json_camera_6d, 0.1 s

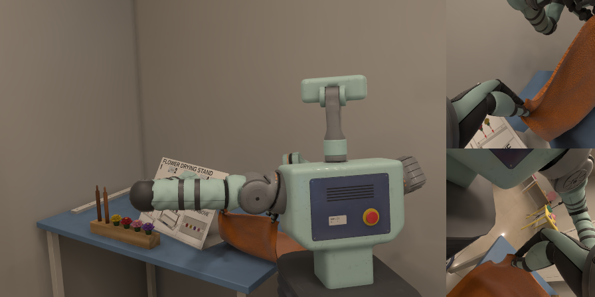R 168 238 1607, -10 96 26, -65 13 -75, 0, tips 11 33 105, 14 42 105, 5 38 53. L 1 222 1744, 27 84 47, -66 51 -55, 0, tips 12 -35 106, 14 -48 107, 5 -38 52. Base. Camera 746, -2 -98 -21
{"right": {"position": [0.168, 0.238, 1.607], "rotation": [0.754, 0.242, -0.610, -0.649, 0.133, -0.749], "gripper": 0.000, "thumb": [0.011, 0.033, 0.105], "index": [0.014, 0.042, 0.105], "middle": [0.005, 0.038, 0.053]}, "left": {"position": [0.001, 0.222, 1.744], "rotation": [0.704, 0.159, -0.692, -0.657, 0.514, -0.551], "gripper": 0.000, "thumb": [0.012, -0.035, 0.106], "index": [0.014, -0.048, 0.107], "middle": [0.005, -0.038, 0.052]}, "base": [0.000, 0.000, 0.000]}

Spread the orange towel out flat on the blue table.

{"right": {"position": [0.150, 0.278, 1.590], "rotation": [0.820, 0.197, -0.537, -0.567, 0.157, -0.809], "gripper": 0.000, "thumb": [0.015, 0.055, 0.094], "index": [0.018, 0.021, 0.094], "middle": [0.005, 0.038, 0.053]}, "left": {"position": [-0.016, 0.260, 1.726], "rotation": [0.715, 0.163, -0.680, -0.663, 0.465, -0.587], "gripper": 0.000, "thumb": [0.015, -0.061, 0.095], "index": [0.018, -0.020, 0.094], "middle": [0.005, -0.038, 0.052]}, "base": [0.000, 0.000, 0.000]}
